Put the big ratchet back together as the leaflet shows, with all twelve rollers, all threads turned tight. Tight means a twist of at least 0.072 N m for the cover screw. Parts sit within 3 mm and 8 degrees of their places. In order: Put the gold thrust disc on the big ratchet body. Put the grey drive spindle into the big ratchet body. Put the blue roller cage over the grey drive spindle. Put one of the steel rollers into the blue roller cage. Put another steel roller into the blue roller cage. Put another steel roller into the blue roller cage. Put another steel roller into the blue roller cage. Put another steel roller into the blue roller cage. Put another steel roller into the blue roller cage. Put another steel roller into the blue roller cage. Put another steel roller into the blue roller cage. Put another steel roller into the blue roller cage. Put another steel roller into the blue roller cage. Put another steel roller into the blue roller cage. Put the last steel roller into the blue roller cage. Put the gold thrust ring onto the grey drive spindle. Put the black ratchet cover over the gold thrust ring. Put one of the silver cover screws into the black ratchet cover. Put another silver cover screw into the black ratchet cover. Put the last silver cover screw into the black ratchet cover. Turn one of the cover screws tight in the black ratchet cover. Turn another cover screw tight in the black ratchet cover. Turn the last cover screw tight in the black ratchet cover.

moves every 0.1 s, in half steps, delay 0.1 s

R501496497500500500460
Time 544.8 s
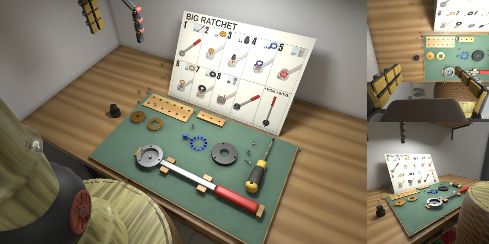C549 R452587405500600500588500452132e449474309

R500514494500488500460
R501540491500468500460
R499574486500444500500
R498600484500426500500
R499616481501414502460
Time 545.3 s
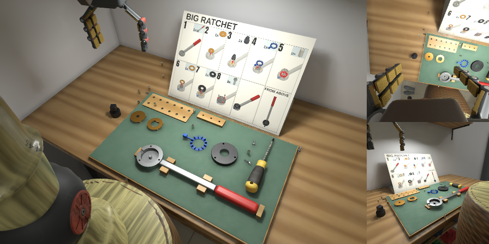C549 R452598403500600500597500477125e449475312

R499622481501408502460
R499620481503408501460
R498622479502408499460
R498620479502408499468
R499618481503408501500
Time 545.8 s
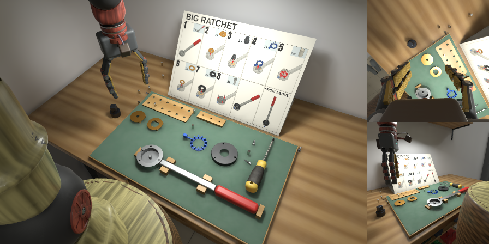C549 R451629399500600499584500554091e449483326

R499600486503426501500
R500576489503454501500
R500544494502480499500
hold
hold
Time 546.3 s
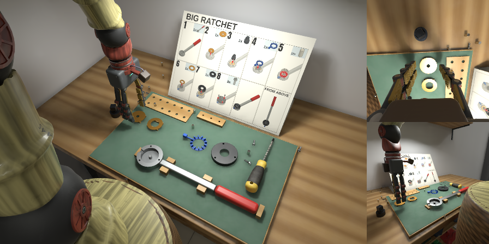C549 R451650397500600499552500585063e449493339

hold
hold
hold
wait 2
R502494495
hold
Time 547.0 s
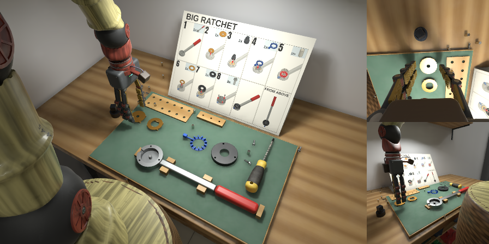C549 R451650397500600500552500585063e449493339

hold
hold
R502504499
R503512501
R502516499501500502500
R502516499
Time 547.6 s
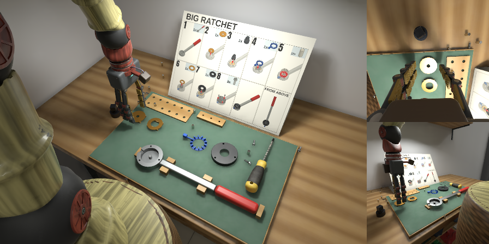C549 R451651397500600500552500585063e449494340

R501514497
R501514497
R501508497
hold
hold
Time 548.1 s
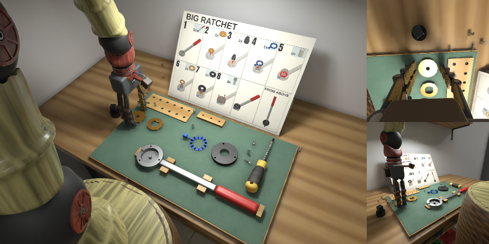C549 R451655397500600500552500585063e450496343

R500496496500500500483
hold
hold
hold
hold
hold
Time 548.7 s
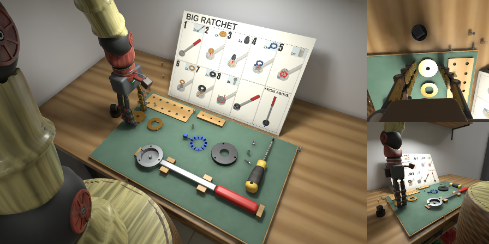C549 R451655397500600500552500585058e450496343

hold
hold
hold
R501496497500500500494
hold
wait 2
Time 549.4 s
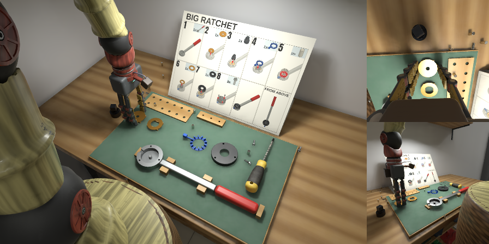C549 R451655397500600500552500585051e450496343

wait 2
R506482478
R514466454
R527458416
R537462386
R542468372
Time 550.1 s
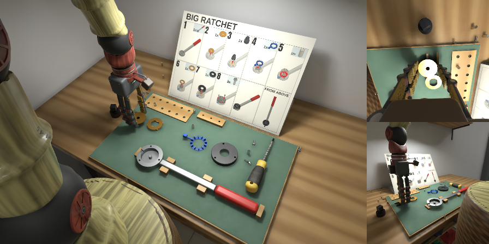C549 R454650389500600500552500585050e451491335

R540470372
R538476379
R534486392
R524508424
R513526458
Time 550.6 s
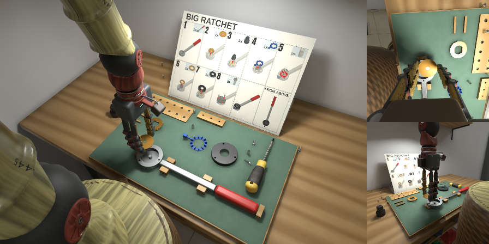C549 R464644359499600501552500585050e455482313

R505526485
hold
hold
hold
hold
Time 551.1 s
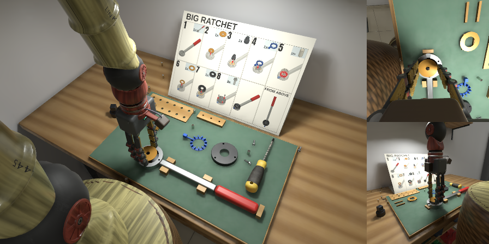C549 R465649354500600500552500585050e456483315

hold
hold
hold
R504500500
R506504504
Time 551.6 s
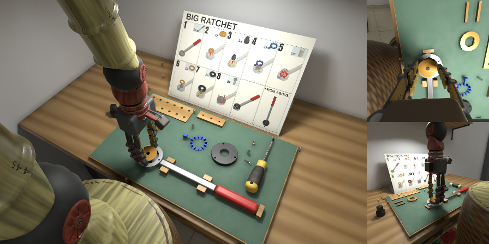C549 R465649354500600500552500585050e456483315

R505510502
R503512501
hold
hold
R500498496
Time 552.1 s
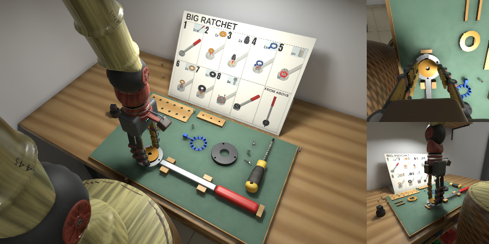C549 R466651355500600500552500585050e457485317

hold
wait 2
R499498498500500500510
R499498498500500500508
hold
hold
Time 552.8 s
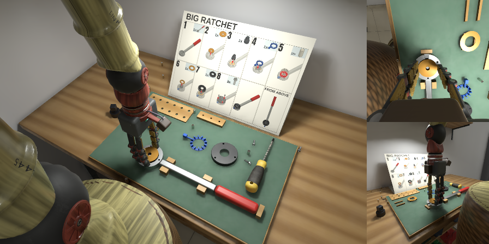C549 R466651355500600500552500585050e457485317

R501498497
hold
hold
hold
R488484513500494500500
R475472534500488500476
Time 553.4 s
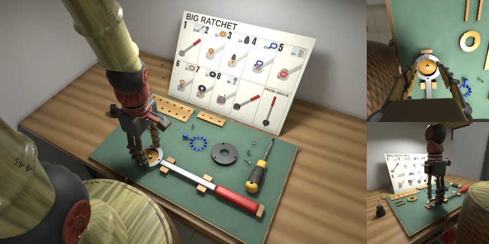C549 R466651355500600500552500585059e457485318

R454470568500478500500
R437480590500472500500
R425488605500468500500
R424488608501466502500
R424486608501466502500
